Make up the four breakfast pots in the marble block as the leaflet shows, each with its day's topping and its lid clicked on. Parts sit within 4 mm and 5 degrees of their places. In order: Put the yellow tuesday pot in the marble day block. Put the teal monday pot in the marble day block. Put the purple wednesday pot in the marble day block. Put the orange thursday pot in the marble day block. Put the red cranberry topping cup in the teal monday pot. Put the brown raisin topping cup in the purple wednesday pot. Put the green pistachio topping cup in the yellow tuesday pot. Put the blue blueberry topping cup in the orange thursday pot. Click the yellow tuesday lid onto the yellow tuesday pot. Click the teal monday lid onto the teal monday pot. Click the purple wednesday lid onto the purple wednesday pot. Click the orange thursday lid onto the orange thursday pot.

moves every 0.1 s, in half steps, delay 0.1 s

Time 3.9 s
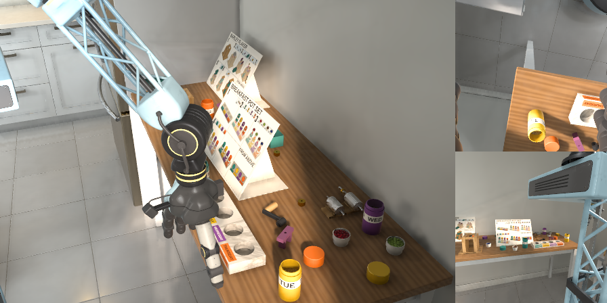C530 R476673436500600500454500589152t500408676i530590678m500590678r470590678e401517452

hold
R503496503t500503500i500497500m500497500r500497500
R512490509500502500500t500507500i500493500m500493500r500493500
R527500518500506500500t500510500i500490500m500490500r500490500
R543520530500514500500t500510499i500490499m500490499r500490499
R559542539500520500500t500509499i500490499m500490499r500490499
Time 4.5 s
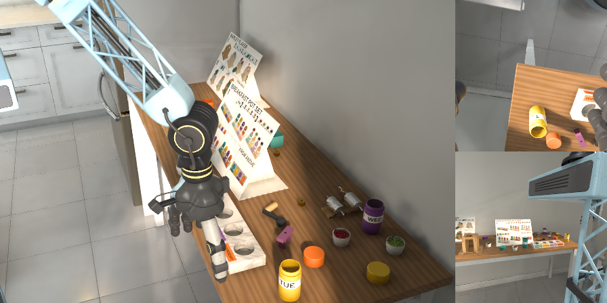C530 R481674440500600500459499591138t500418676i530579678m500579678r470579678e405519455

R570552546500524500500t500507500i500490500m500490500r500490500
R573558551500526500500t500507500i500490500m500490500r500490500
R577558552498526500500t500507500i500489500m500489500r500489500
R577560552498526498500t500507500i500489500m500489500r500489500
R579558552498526498500t500508499i500489500m500489500r500489500
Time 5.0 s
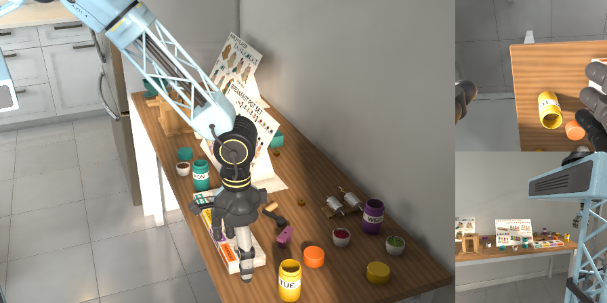C530 R499687451499600500479499598114t500428676i530564678m500564678r470564678e419532463

R577556552498526498500t500508499i500489500m500489500r500489500
R578552554498526498500t500509499i500489500m500489500r500489500
R578550554500526498500t500509500i500495500m500495500r500495500
R575548551500524498500t500510500i500495500m500495500r500495500
R564546543498522498500t500511500i500496500m500496500r500496500
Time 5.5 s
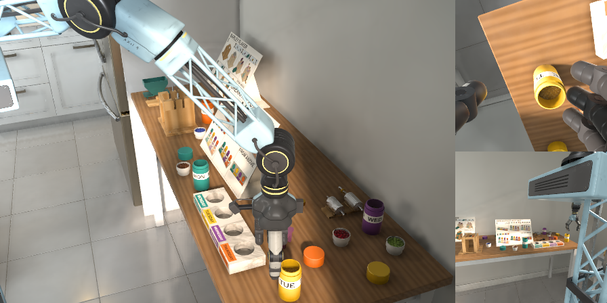C530 R520702465499600501504499600088t500439676i530551678m500551678r470551678e434553476

R552542534498518498500t500510500i500496500m500496500r500496500
R536536524498514498500t500503500i500497500m500497500r500497500
R520530513498510498500t500511499i500492499m500492499r500492499
R509520504500506498500t500502500i500499500m500499500r500499500
Rt500507500i500498500m500498500r500498500
